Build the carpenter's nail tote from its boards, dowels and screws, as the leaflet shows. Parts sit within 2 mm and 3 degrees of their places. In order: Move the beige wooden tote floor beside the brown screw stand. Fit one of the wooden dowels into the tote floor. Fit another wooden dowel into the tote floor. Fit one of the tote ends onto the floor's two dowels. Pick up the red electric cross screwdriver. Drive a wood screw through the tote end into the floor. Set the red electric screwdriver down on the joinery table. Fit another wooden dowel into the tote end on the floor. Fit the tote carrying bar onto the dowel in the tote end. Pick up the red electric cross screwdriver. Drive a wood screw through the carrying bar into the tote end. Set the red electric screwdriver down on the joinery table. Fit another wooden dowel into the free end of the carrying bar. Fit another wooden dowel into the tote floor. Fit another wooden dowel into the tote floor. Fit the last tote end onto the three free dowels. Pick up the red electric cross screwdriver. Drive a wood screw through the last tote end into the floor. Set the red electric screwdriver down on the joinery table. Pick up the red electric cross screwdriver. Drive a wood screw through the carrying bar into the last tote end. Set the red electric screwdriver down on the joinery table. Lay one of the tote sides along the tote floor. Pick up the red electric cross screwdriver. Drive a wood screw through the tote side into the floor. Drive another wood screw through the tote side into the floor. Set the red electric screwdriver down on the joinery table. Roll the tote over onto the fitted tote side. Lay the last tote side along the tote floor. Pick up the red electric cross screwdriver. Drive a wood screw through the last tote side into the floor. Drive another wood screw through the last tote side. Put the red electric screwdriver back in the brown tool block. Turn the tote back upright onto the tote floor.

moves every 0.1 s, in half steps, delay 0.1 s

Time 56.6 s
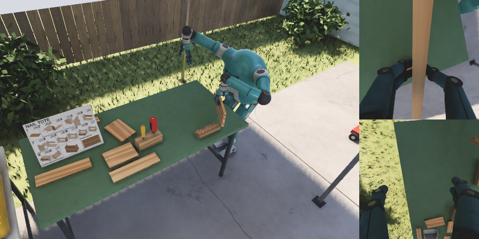C542 R519740700500600500554500416126t500425646i512574647m488574647e529716766 L589787618501600500600499509011t500515645i512487646m488487646e649738577

B504489500
B503492500
hold
hold
hold
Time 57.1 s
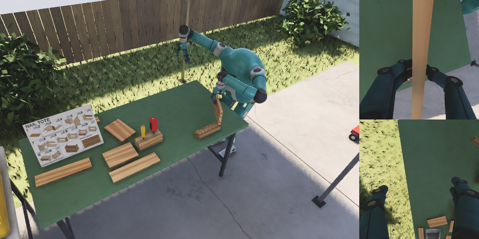C542 R515740703500600500554500416126t500425646i512574647m488574647e526716769 L585787621501600500600499509011t500515645i512487646m488487646e646738579

L486488510500494500500
L466476523500488500500
L441464537500482502500
L425462546500476502500
L416476553500470502500
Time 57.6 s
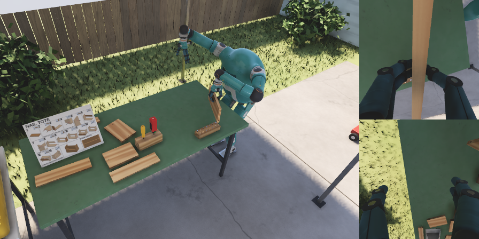C542 R515740703500600500554500416126t500425646i512574647m488574647e526716769 L576782626500600500598500519011t500515645i512487646m488487646e632737583

L411498556498468502500
L411522556498470502500
L416544553500472502500
L425560546500474502500
L436568540499476504500e450528542
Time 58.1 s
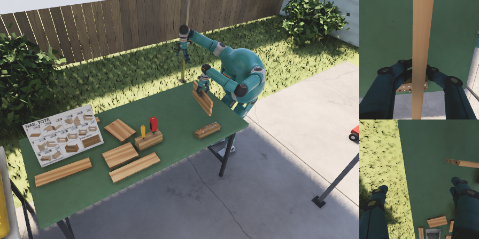C542 R515740703500600500554500416126t500425646i512574647m488574647e526716769 L553787640500600499589500545011t500515645i512487646m488487646e610741597

L455562529499484504500
L471552517500490502500
L485544508
L493534503502498502500
L500520500
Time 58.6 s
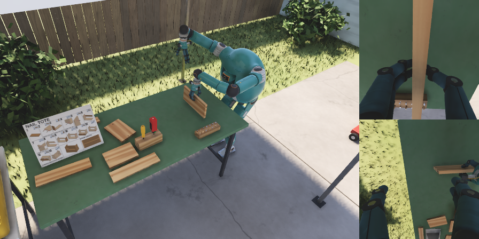C542 R515740703500600500554500416126t500425646i512574647m488574647e526716769 L543802646499600499583501555011t500515645i512487646m488487646e604747603

hold
hold
hold
L500506500
L502514500
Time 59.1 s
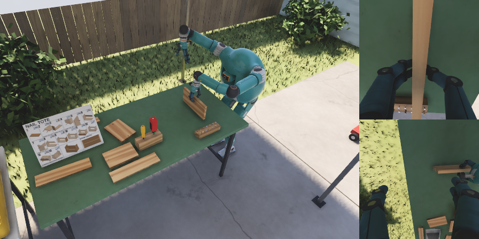C542 R515740703500600500554500416126t500425646i512574647m488574647e526716769 L543805646498600499583502555011t500515645i512487646m488487646e605748602

L502514500
L500510500
L500508500
L500506500
hold
